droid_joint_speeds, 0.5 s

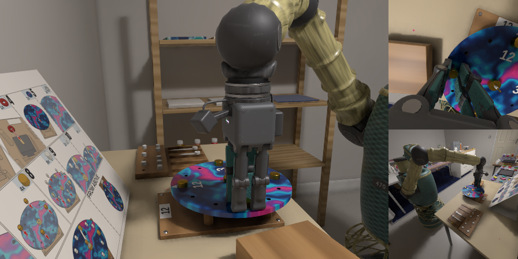R joints 139 -6 50 76 -28 -74 58, 718 222 75, -1 -1 -100, -9 -100 1, 19. Torso joints 247. Camera 889 598 284, -23 -94 -25, -97 24 -2

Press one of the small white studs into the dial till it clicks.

[0.01, 0.01, 0.02, -0.01, -0.01, -0.03, 0.00, 0.80, -0.001]
